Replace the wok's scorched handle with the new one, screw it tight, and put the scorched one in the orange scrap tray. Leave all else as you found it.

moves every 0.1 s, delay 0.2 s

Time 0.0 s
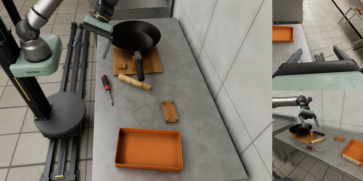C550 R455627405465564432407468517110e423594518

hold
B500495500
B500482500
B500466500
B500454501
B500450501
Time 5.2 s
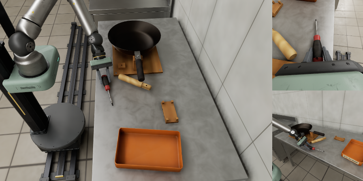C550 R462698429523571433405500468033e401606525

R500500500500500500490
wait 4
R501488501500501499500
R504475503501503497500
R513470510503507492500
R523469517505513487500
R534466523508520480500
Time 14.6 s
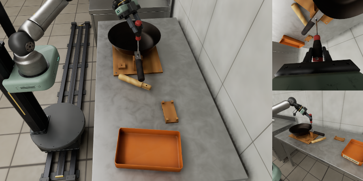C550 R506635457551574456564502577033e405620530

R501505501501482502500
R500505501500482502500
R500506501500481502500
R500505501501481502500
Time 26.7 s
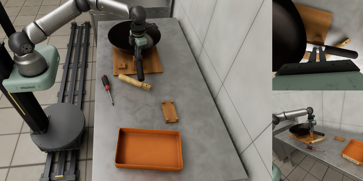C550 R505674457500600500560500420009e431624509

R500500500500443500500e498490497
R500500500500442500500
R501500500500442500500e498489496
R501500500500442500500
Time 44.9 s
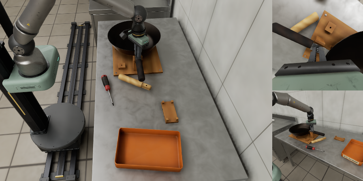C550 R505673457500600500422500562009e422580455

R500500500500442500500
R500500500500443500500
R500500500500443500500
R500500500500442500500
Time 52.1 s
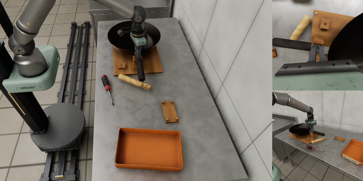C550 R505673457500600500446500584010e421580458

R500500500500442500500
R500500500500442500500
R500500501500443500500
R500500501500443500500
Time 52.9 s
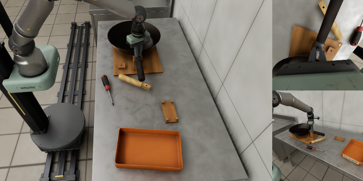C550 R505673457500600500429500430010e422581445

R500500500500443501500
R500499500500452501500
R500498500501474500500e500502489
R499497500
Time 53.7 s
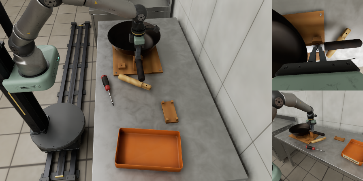C550 R505672458500600500510500401010e423582437

R499486500
R499481500500501500500
R498480500500505500500
R489485501500523500500
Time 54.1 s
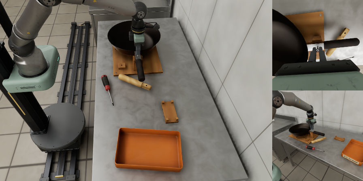C550 R505668457500600500510500401010e422582437

R480491502500542500500
R475496503500551500500
R473499503500555501500
R472500503500557501500
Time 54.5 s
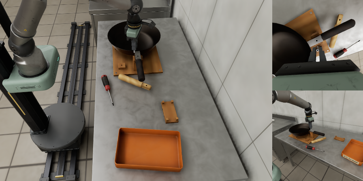C550 R498662458500600500457500410010e413574442

R473501503500557501500
R477504502500557500500
R481508501500557500500
R487515501500557501500
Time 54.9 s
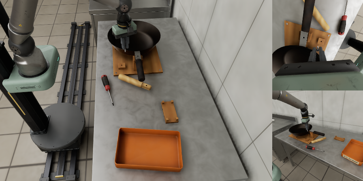C550 R486663460500600500403500476010e404568448

R492521500500555501500
R496525500500549500500
R498526499500541500500
R500526500500525500500
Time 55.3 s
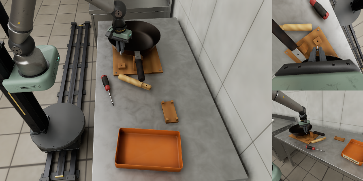C550 R482672460500600501417500555010e404568452

R501524500500509500500
R501515500
R501508500
R501503501
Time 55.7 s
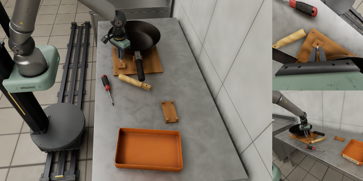C550 R482681460500600501431499573010e408570453

R501502501
hold
R500501500
hold
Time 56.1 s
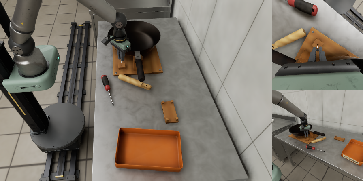C550 R482683460500600501431500573010e409571453

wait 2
R499501500
R499503499
R499505499
R499505500
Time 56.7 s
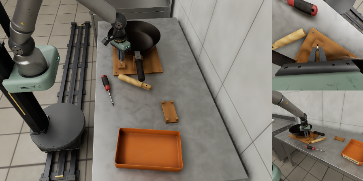C550 R482683460500600501431500573010e409571453

R499505500
R500505500
R500505500
R500505500
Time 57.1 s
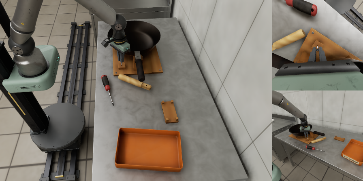C550 R482685460500600501431500573010e410571453

R500505500
R501505500
R500505500
R500505500
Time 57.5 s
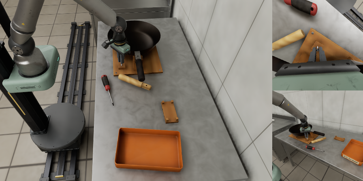C550 R482688460500600501431500573010e412572453

R500505500
R500505500
R500504500
hold
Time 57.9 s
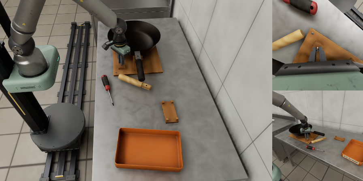C550 R482690460500600501431500573010e413573453

hold
hold
R500500500500500500540
R500500500500500500540
R500500500500500500540
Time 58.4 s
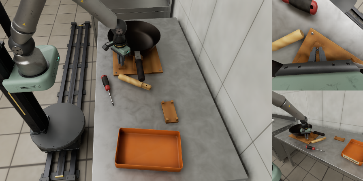C550 R482691460500600501431500573010e413573453

R500500500500500500513
hold
hold
R500494500499502500500
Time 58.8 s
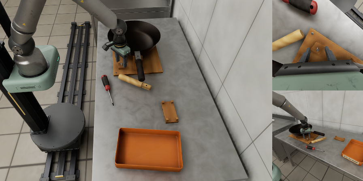C550 R482691460500600501431500573052e413573453

R500482499499504500500
R502474498497514497500
R506473494493532493500
R508475493491544490500
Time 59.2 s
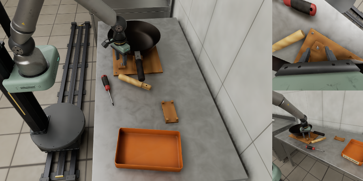C550 R482684459502600498439503580052e409571454

R510477492492548488500
R511480491494549485500
R512483491495549482500
R514487490496548480500
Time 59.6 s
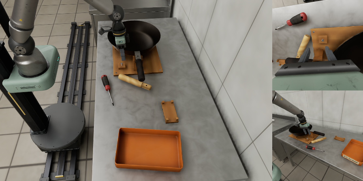C550 R486674456513597481508518598052e403568463

R516490490497547478500
R518493489499546476500
R520496488501544474500
R522500486501541473500
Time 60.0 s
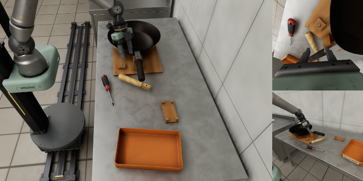C550 R492669452523591465569510572052e401568471

R523505485502537473500
R520510485502529478500
R516514484502518486500
R513518485501509492500
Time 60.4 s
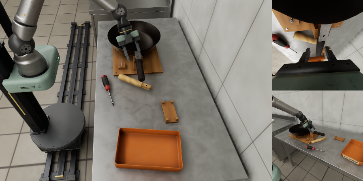C550 R503671444532580450595472516052e407577487

R509519485
R506516489
R504509494
hold
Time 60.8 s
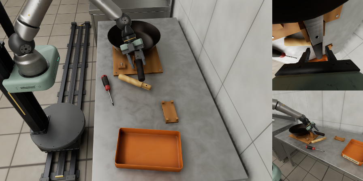C550 R507678438534578448593466508052e414583489

R500501500
hold
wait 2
R500500500500500500460
R500500500500500500460
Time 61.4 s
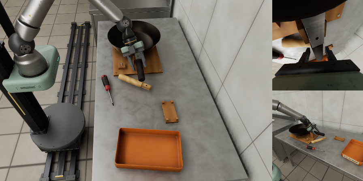C550 R508679438534578448593466509052e415583489

R500500500500500500462
hold
R501500496
R502500487
R503500478
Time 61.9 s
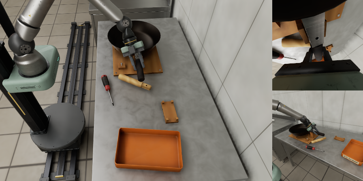C550 R508679438534578448593466509033e415583488

R503500475
R503500473
R504499470
R504499464500497501500e508496473
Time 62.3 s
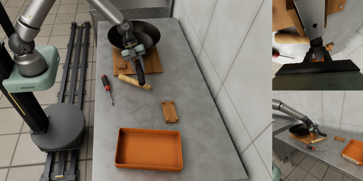C550 R509679428534578448594466509033e418583483

R505499456500491503500e507493459
R505498448500486505500
R506497443500481506500
R506497440500477506500e500495437
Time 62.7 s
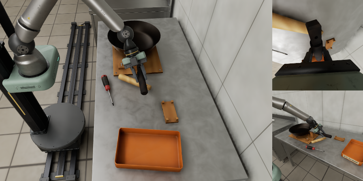C550 R510679413535579450594468514033e421582472

R506497439500476505500e498500438
R507498441499476504500e496504436
R506499440498477503500e494509436
R506501441497477502500e491514434
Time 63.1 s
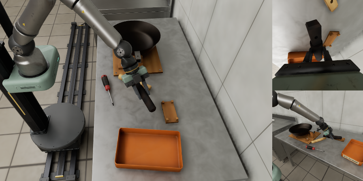C550 R513678384543583464585477548033e421581438

R506505441496476502500e488522430
R506507440496476501500e487530430
R505508440496476500500e487537434
R505507445496478499500
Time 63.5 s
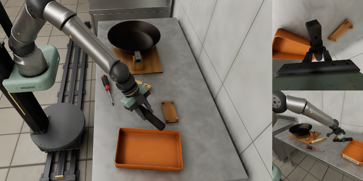C550 R516679361550583475566482573033e418587415

R504507456497483498500
R503505471497488498500
R501502486498494499500
R500501495
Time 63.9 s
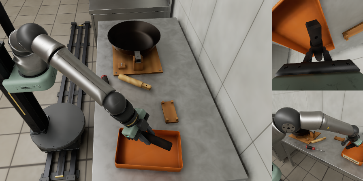C550 R518682335557581489538486592033e413606389

hold
hold
hold
hold
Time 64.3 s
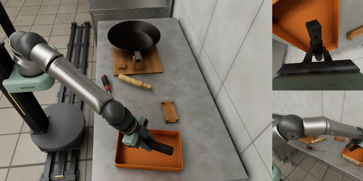C550 R518683333558581489535487593033e413608388

R500509500
R500518501500499500500
R500524500
R500523500
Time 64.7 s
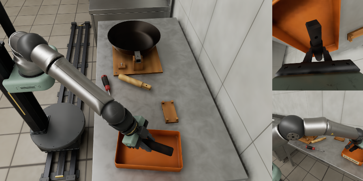C550 R518687333558581490534487593033e413609387

R500519500
R500513500
R500508500
R500505500
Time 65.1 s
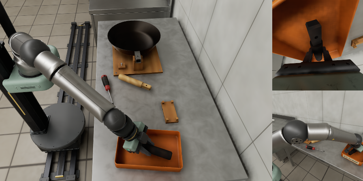C550 R518695333558581490534487593033e414613385

hold
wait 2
R500500500500500500517
hold
hold
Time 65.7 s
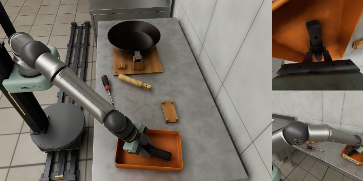C550 R518696333558581490534487593033e415614385

hold
R499493500
R497479501
R494467505
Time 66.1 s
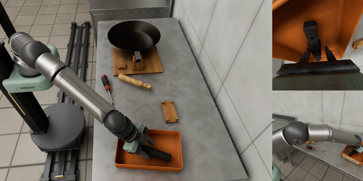C550 R518696333558581490534487593050e414613385

R492461512
R490466526499501500500
R488478545498502501500
R488489557498502501500
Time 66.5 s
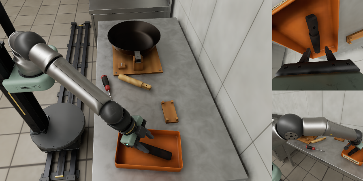C550 R516681337558581489534488593050e409600391

R489493561498502500500
R488495560498502500500
R488495562498502501500
R488495561498502501500
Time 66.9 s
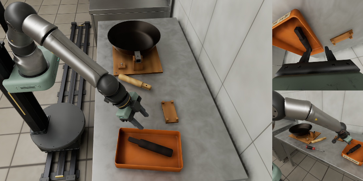C550 R510676362557580485538491592050e406582408

R488495561497502501500
R487497559497502501500
R487499558498502500500
R487501553498502500500e496489548
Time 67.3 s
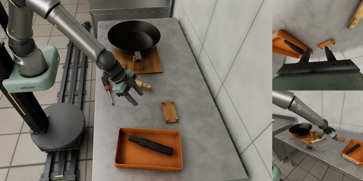C550 R505674390556580480541495591050e405571432

R489503549498502501500e497493544
R490505545499502501500e497496543
R490506544499502500500e497498544
R489505544498502500500e495500545
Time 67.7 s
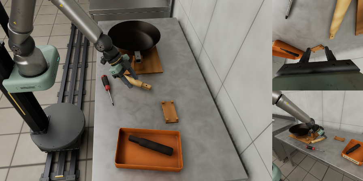C550 R499675412555580475543498590050e403568452

R490505540
R495509528499501500500
R499511515
R501509507
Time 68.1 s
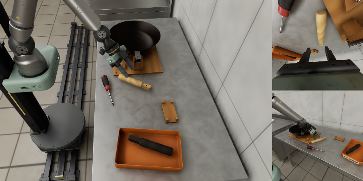C550 R495677429555579473545499589050e402568466

R501504502
R501502500
hold
hold
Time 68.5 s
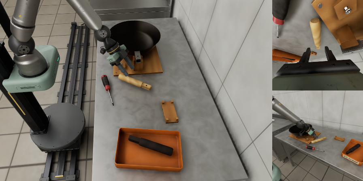C550 R495681433555579472546500589050e404570472

R501501500
R504510498
R507521496
R509529495
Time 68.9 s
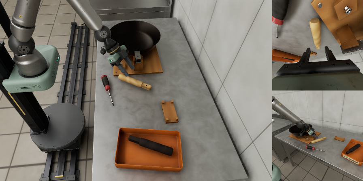C550 R496682432555579472546500589050e406571472

R510530494
R509526495
R507520497
R504511498
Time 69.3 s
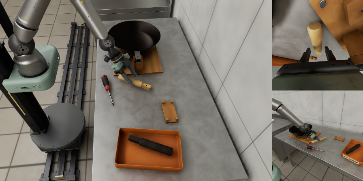C550 R500695430554579472546500589050e417579474

R502505499
hold
hold
hold
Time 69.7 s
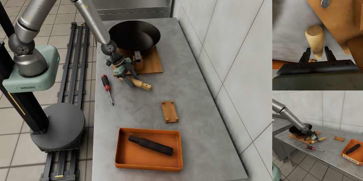C550 R501698430555579472546500589050e420582475

R500500500500500500460
R500500500500500500460
R500500500500500500468
hold
